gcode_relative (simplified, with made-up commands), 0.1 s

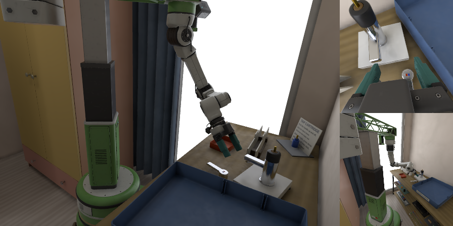R 525 -404 135, 38 -58 -72, -83 -55 0, 78. Base. Camera 129 -1162 582, 14 93 -34, 99 -13 5

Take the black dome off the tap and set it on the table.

G91 G1 X12.3 Y-4.4 Z18.7 A0.1 B0.1 C0.4 S78.3
